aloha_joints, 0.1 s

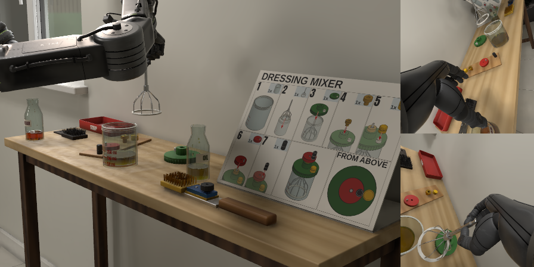R joints 97 39 -74 91 84 -70 16, 592 -103 264, 7 4 -100, 79 60 8, 0, tips 15 29 90, 16 45 92, 5 38 53, -9 35 47, -18 35 43. L joints -3 101 12 114 119 -54 -23, 447 320 212, 6 -7 -100, -71 70 -9, 77, tips 13 5 104, 18 -84 106, 3 -84 105, -11 -84 102, -23 -81 89. Torso joints 683. Base. Camera -256 -1255 394, 65 73 -21, 74 -67 1
[-0.049, 1.758, 0.209, 1.995, 2.084, -0.946, -0.407, 0.95, 0.013, 0.005, 0.104, 0.018, -0.084, 0.106, 0.003, -0.084, 0.105, -0.011, -0.084, 0.102, -0.023, -0.081, 0.089, 1.694, 0.681, -1.299, 1.591, 1.463, -1.223, 0.286, 0.00, 0.015, 0.029, 0.090, 0.016, 0.045, 0.092, 0.005, 0.038, 0.053, -0.009, 0.035, 0.047, -0.018, 0.035, 0.043, 0.683, 0.000, 0.000, 0.000]

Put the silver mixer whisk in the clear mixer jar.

[-0.049, 1.758, 0.210, 1.996, 2.083, -0.945, -0.407, 0.96, 0.013, 0.005, 0.104, 0.018, -0.084, 0.106, 0.003, -0.084, 0.106, -0.011, -0.085, 0.102, -0.023, -0.084, 0.088, 1.683, 0.655, -1.263, 1.694, 1.536, -1.229, 0.241, 0.00, 0.015, 0.035, 0.088, 0.017, 0.039, 0.089, 0.005, 0.038, 0.053, -0.009, 0.035, 0.047, -0.018, 0.035, 0.042, 0.683, 0.000, 0.000, -0.001]
